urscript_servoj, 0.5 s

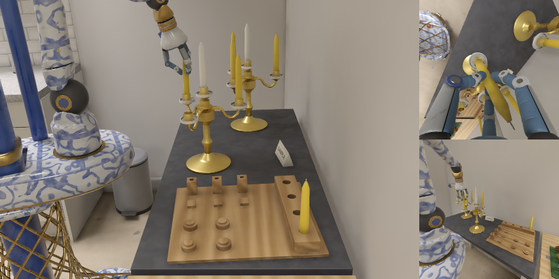R joints 20 -7 29 117 3 52 28, 445 68 315, 29 3 -96, 90 -36 27, 13, tips 0 -14 146, 10 6 145, -15 9 146. Torso joints 536. Base. Camera 74 -1270 653, 29 87 -40, 94 -34 -6
servoj([0.3560, -0.1210, 0.5024, 2.0360, 0.0542, 0.9123, 0.4855])
rq_move(231)
set_thumb([0.000, -0.014, 0.146])
set_index([0.010, 0.006, 0.145])
set_middle([-0.015, 0.009, 0.146])
set_torso([0.536])
set_base([0.000, 0.000, 0.0000])

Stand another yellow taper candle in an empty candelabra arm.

servoj([0.3539, -0.1108, 0.5060, 2.0607, 0.0475, 0.8791, 0.4927])
rq_move(255)
set_thumb([0.000, 0.000, 0.138])
set_index([-0.005, -0.001, 0.137])
set_middle([0.005, -0.005, 0.133])
set_base([0.000, 0.000, 0.0001])
